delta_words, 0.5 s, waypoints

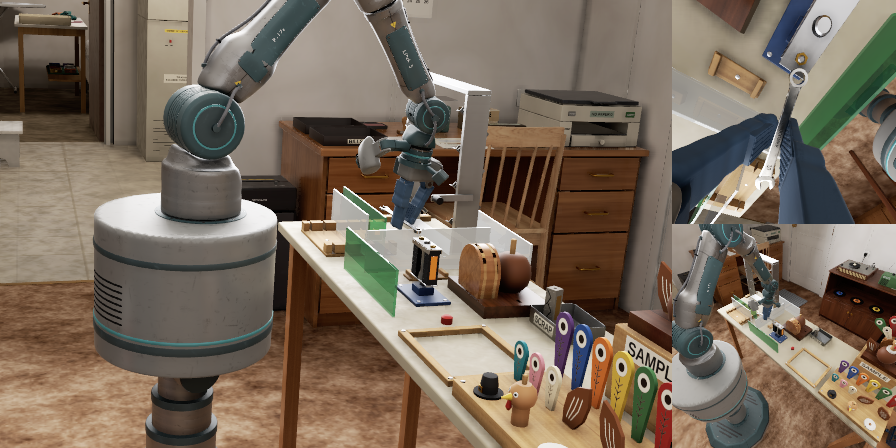R 172 520 1943, -15 99 7, -82 -9 -56, 9. Base. Camera 658, 2 26 96, 100 -7 0

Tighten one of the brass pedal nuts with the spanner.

R right 9 down 5 near 14 ccw 1 close 9 B500500500
